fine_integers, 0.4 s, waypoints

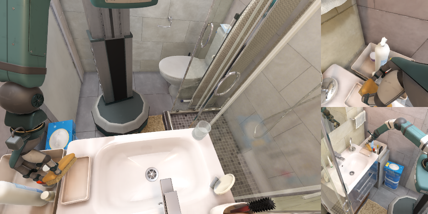R 663 -388 956, 57 32 -75, -14 -87 -47, 23, tips 17 18 125, 17 69 126, 6 45 63. Camera 854 -205 1459, -46 37 -81, 45 88 15
66322,-38818,95601,-25716,3808,-7716,2349,1661,1843,12460,1750,6912,12583,634,4474,6294

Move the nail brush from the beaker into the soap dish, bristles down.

66861,-38497,92934,-25522,4197,-7647,800,2000,4670,11744,1924,4171,11583,632,4476,6284
